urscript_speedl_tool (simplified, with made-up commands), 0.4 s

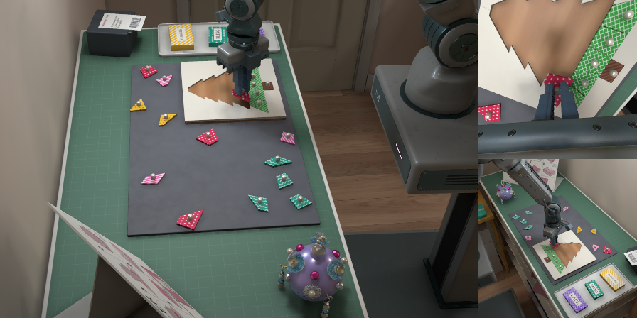R 31 867 1207, 1 100 1, 80 -1 60, 9. Camera 924, 2 67 74, 100 -3 0

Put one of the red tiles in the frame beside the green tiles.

speedl(in_tool([0.000, 0.000, 0.013, 0.00, 0.00, -0.01]), a=5)
rq_move(241)
